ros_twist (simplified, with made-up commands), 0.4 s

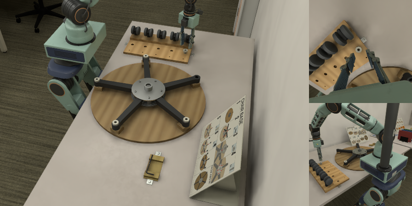R 525 284 77, 0 0 -100, 92 -39 0, 44. Base. Camera 724 -1263 1116, -17 69 -70, 97 25 1

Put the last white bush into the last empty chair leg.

twist: {linear: {x: -0.004, y: 0.022, z: -0.045}, angular: {x: 0.00, y: 0.00, z: 0.00}}
gripper: {position: 0.044}
cmd_vel: {linear: {x: 0.000, y: 0.000}, angular: {z: 0.000}}
